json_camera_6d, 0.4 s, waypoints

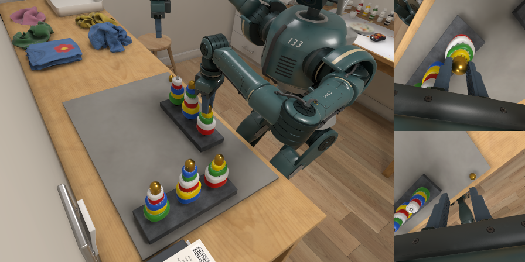R -144 -374 1025, -6 72 69, -10 -70 71, 35. L 34 -78 875, -6 72 69, -48 59 -65, 25. Base. Camera 700, 6 -72 -69
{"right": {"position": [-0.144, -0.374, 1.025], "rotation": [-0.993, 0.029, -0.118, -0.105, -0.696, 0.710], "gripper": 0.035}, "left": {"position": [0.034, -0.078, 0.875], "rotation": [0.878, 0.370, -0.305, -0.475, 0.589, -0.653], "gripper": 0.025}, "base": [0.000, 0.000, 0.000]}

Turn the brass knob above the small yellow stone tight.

{"right": {"position": [-0.144, -0.374, 1.025], "rotation": [-0.993, 0.029, -0.118, -0.105, -0.696, 0.710], "gripper": 0.035}, "left": {"position": [0.034, -0.076, 0.875], "rotation": [0.835, 0.417, -0.359, -0.547, 0.557, -0.626], "gripper": 0.040}, "base": [0.000, 0.000, 0.000]}
